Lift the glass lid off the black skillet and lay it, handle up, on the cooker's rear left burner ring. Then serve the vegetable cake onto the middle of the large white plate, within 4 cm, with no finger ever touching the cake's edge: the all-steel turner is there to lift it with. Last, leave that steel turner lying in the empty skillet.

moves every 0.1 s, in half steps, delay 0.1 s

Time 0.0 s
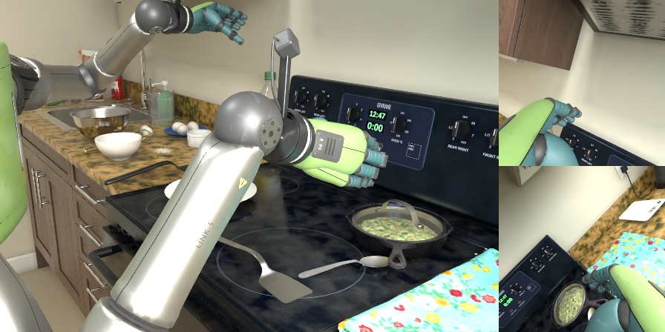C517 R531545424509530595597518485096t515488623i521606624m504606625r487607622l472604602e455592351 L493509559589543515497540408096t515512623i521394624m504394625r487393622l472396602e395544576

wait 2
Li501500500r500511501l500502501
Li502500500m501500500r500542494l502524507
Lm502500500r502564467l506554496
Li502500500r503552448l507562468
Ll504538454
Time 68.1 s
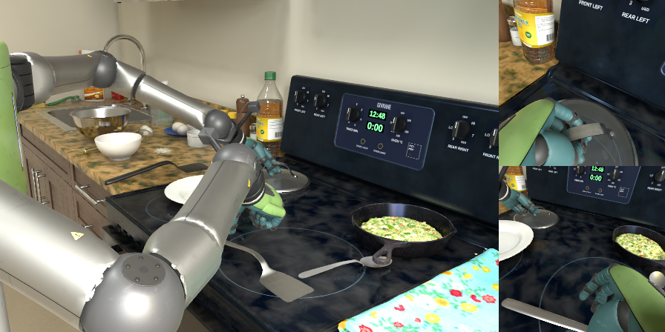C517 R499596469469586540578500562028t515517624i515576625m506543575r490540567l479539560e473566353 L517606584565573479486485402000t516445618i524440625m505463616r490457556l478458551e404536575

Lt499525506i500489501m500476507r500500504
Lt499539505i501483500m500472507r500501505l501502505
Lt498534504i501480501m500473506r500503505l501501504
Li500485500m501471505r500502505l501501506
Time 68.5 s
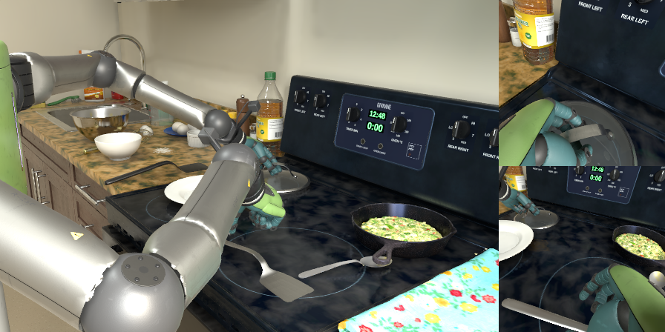C517 R499596469469586540578500562028t515517624i515576625m506543575r490540567l479539560e473566353 L517605584566573480485486402032t516478624i524423625m505440621r490459561l479460555e404536575

Li500493500m502471504r500501504l500501504
Li500499499m502471503l500501504
Li500503500m501475502r500500502l500500502
Li500504500m500479502
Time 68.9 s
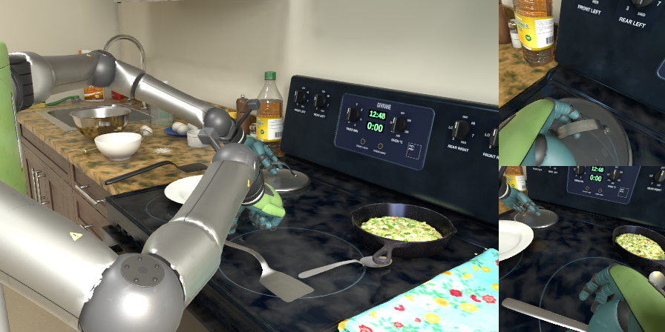C517 R499596469469586540578500562028t515517624i515576625m506543575r490540567l479539560e473566353 L517605584566573480485486402053t515486624i524416625m508421623r490460565l478461559e403536575

Lm499483502
Lm498484503
hold
Lm498484504
Lm498485504
Lm497485504
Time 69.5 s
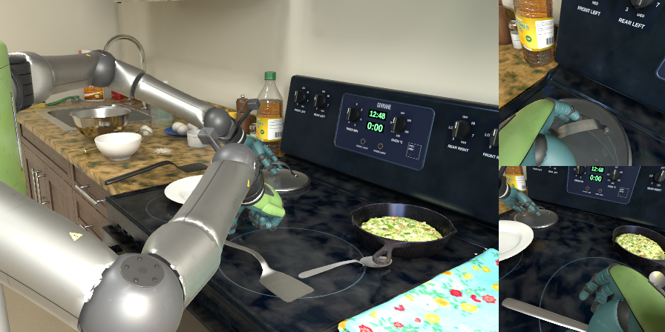C517 R499596469469586540578500562028t515517624i515576625m506543575r490540567l479539560e473566353 L517604583566573480486486402052t515486624i524420625m507419624r490460566l478461560e403536575

L499514506
Lm497484504
hold
L501516506
L501516506
L501514506496500503500
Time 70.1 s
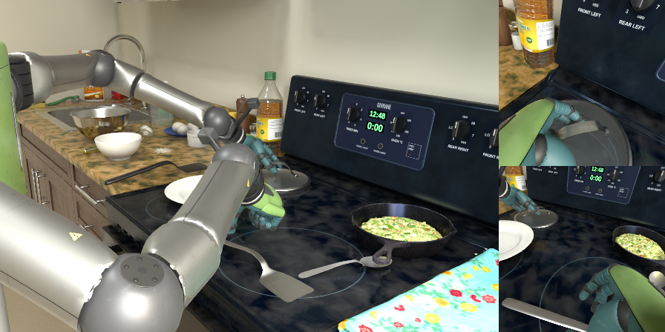C517 R499596469469586540578500562028t515517624i515576625m506543575r490540567l479539560e473566353 L517604584566573480486486402051t515486624i524420625m506421626r490460566l478461560e403535575

hold
L501514508
Lm499482502
hold
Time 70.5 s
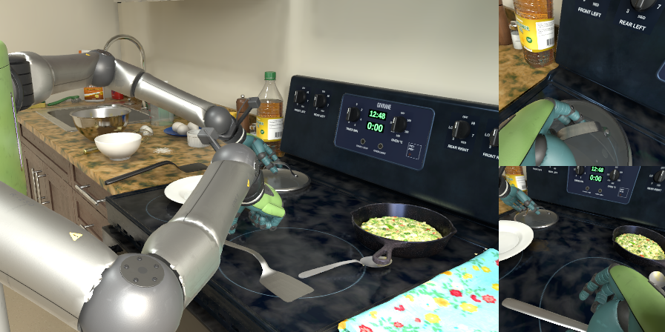C517 R499596469469586540578500562028t515517624i515576625m506543575r490540567l479539560e473566353 L517604584565573480486485402051t515486624i524420625m505421626r490460566l478461560e403535575

L499514506
Lm499481501
Lm500480501
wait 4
R502502502
Lm500481501
hold
R502502502
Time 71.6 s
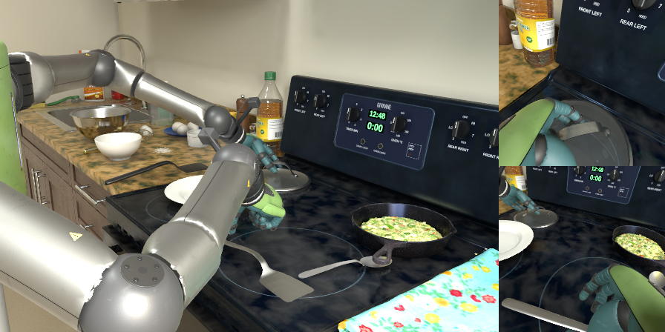C517 R499596469469586540578500562028t515517624i515576625m506543575r490540567l479539560e473566353 L517604585565573480486485402056t515487624i524420625m508410626r490460566l478461560e403535575

hold
R500502502 Lm498494501
R500512502 L496512501m498498501
R502524502 L494510501m497500501
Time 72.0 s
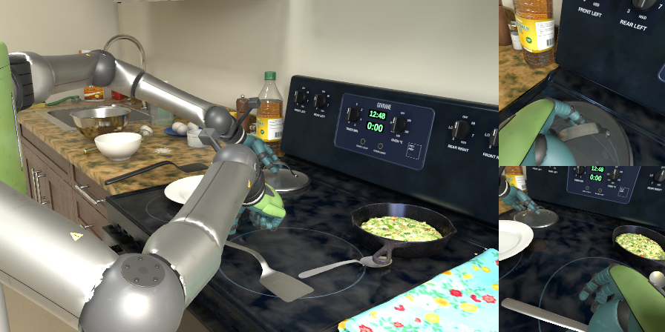C517 R499598469469586540578500562028t515517624i515576625m506543575r490540567l479539560e473566353 L517604585566573480486486402058t515486624i524420625m508407626r490460566l478461560e403535575

R502538502 L492510497m497503501
R502546502e494514503 L489508495m496505501
R500546502 L491508495m496508500
R502542500 L493508495t500505500i500495500m496503499
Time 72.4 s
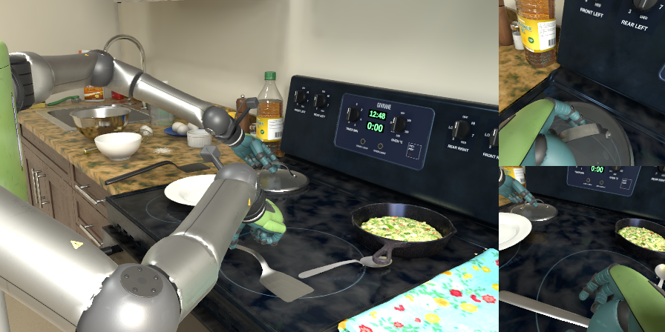C517 R500607470469586540578500562028t515517624i515576625m506543575r490540567l479539560e472570353 L515604584566573480486486402056t515486624i524420625m507411627r490460566l478461560e402535576

R500530500 L496504499m497502499
R500518500 L498496502
R500510502 L501482506m499501500
L501466506
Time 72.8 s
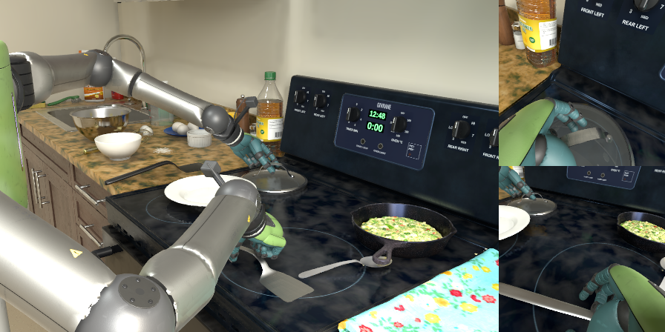C517 R500612470469586540578500562028t515517624i515576625m506543575r490540567l479539560e471572353 L515601585565573479486485402062t515491624i524415625m504413626r490460566l478461560e401535576

L500454502m502501500
L500450502
L500458500
L500470500
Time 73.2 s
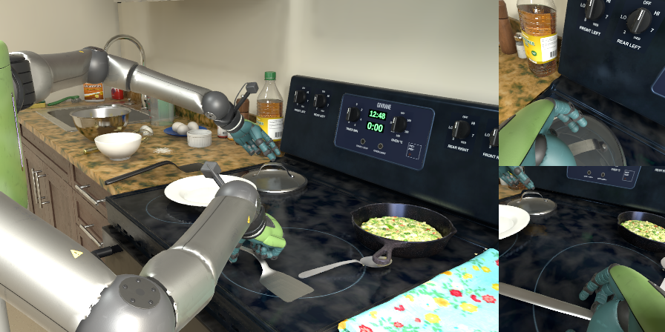C517 R500612470469586540578500562028t515517624i515576625m506543575r490540567l479539560e471572354 L515591585565573479486485402062t515491624i524415625m506414626r490460566l478461560e398533576

L500486500
hold
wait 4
R500498498
hold
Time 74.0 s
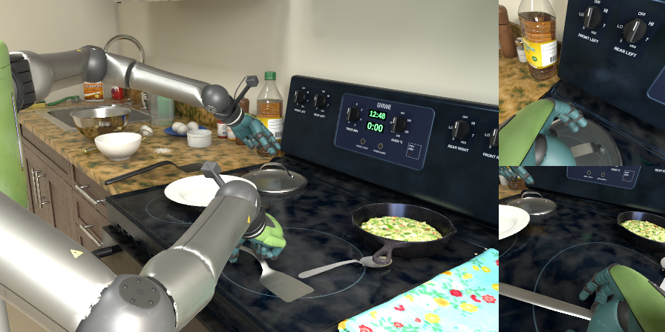C517 R500611470469587540578500562028t515517624i515576625m506543575r490540567l479539560e471572353 L515590585565573479486485402062t515491624i524415625m506414626r490460566l478461560e398533577

hold
hold
Rt500505500i500495500
hold
Rt500505500
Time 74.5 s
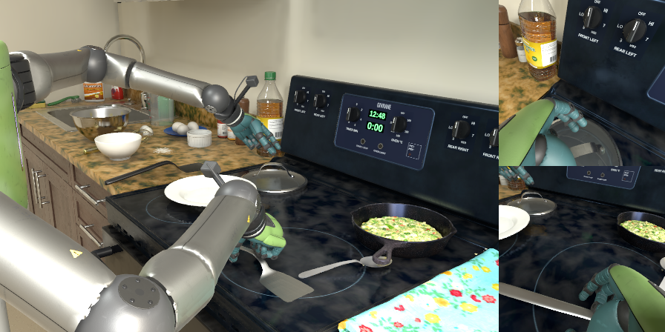C517 R500611469469587540578500562022t515521624i516572625m506543575r490540567l479539560e471572353 L515590585565573479486485402062t515491624i524415625m506414626r490460566l478461560e398533577

Rt500504500i500495500
Rt500504500
Rt500504500i500495500
Rt500504500i500495500
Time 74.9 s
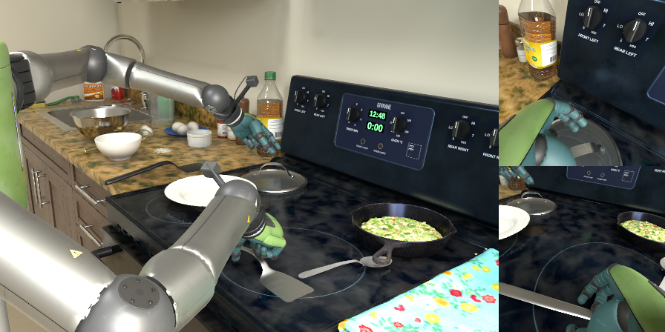C517 R500611469469587540578500562015t515525625i516567625m506543575r490540567l479539560e471572353 L515590585565573479486485402062t515491624i524415625m506414626r490460566l478461560e398533577

Rt500505500i500495500
Rt500505500i500495500
Rt500505500i500495500
Rt499505500i500495500
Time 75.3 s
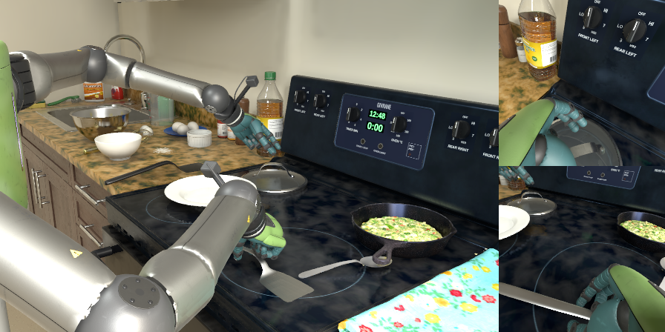C517 R500611469469587540578500562007t516530625i516562626m506543575r490540567l479539560e471572353 L515590585565573479486485402062t515491624i524415625m506414626r490460566l478461560e398533577

Rt499505500i500495500
Rt499505500i500495500
Rt500503499i500496499m500500499r500500499
Rt501513496i502487496m500500497r500500498l500500498
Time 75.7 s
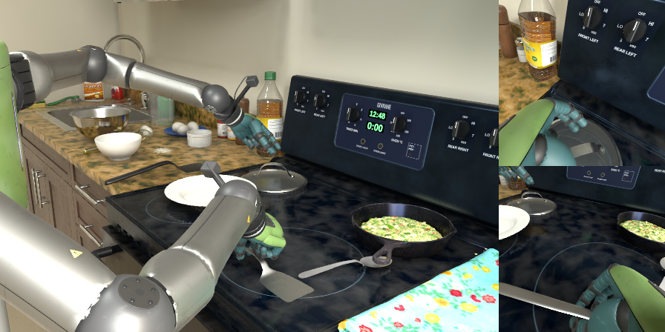C517 R500611469469587540578500562000t515536624i516555625m506543574r490540566l479539560e471572353 L515590585565573479486485402062t515491624i524415625m506414626r490460566l478461560e398533577

Rt500502500i500499500m500500499r500500499l501500500
Rt500499500i500501500m500500501
Rt501503499i501496499m499500500r500500499l500500499
Rt502510496i502489495m500500497r500500497l500500497
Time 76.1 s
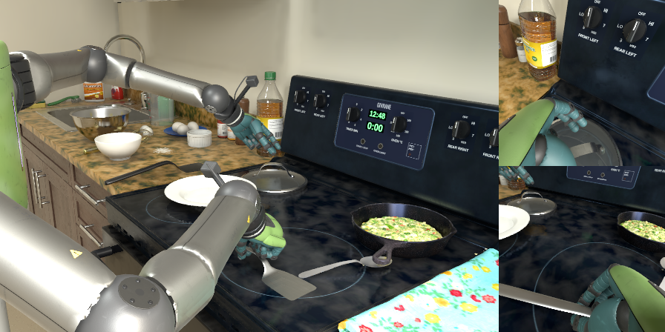C517 R500611469469587540578500562000t515538624i516554625m506543574r490540565l479539559e471572353 L515590585565573479486485402062t515491624i524415625m506414626r490460566l478461560e398533577

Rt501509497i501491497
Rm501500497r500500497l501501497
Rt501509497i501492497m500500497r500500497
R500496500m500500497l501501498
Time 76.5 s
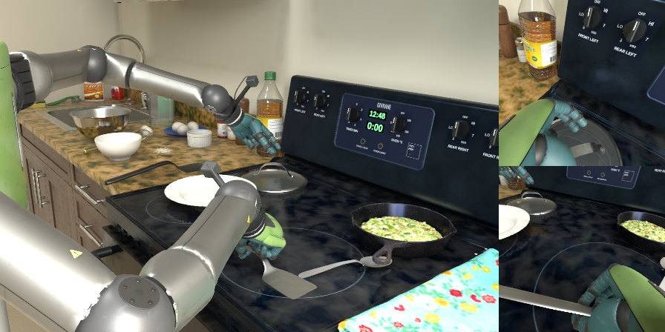C517 R500611469469587540578500562000t515540623i517551624m507544570r490540561l479540555e471572353 L515590585565573479486485402062t515491624i524415625m506414626r490460566l478461560e398533577

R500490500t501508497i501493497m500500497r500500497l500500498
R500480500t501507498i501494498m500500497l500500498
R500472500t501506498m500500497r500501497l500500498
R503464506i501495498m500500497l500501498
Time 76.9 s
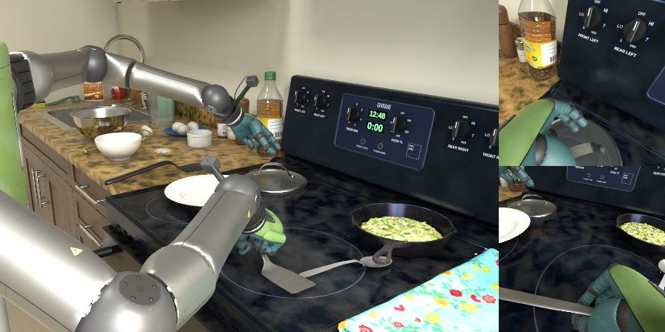C517 R500608469469587540579500562000t515540623i517551624m506544566r490540558l479540553e471570353 L515590585565573479486485402062t515491624i524415625m506414626r490460566l478461560e398533577

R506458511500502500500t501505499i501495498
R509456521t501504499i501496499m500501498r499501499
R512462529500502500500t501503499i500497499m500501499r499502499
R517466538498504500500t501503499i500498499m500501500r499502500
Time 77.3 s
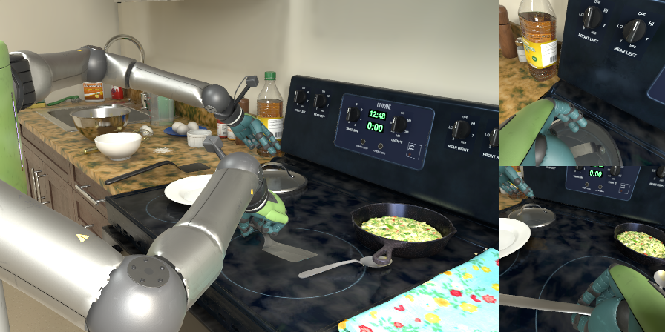C517 R502599474470586540579500561000t515540623i517552625m506545563r490542557l479541552e474567357 L515590585565573479486485402062t515491624i524415625m506414626r490460566l478461560e398533577

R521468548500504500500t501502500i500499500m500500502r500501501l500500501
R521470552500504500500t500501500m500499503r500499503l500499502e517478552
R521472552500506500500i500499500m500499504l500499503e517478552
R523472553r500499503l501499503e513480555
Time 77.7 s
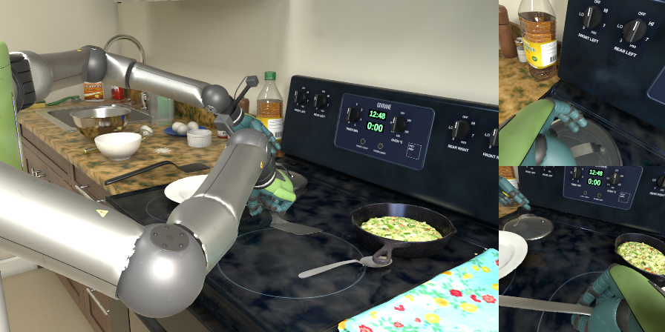C517 R507592484471587541581500558000t515539624i517553625m506544566r490541559l478540553e478563369 L515590585565573479486485402062t515491624i524415625m506414626r490460566l478461560e398533577

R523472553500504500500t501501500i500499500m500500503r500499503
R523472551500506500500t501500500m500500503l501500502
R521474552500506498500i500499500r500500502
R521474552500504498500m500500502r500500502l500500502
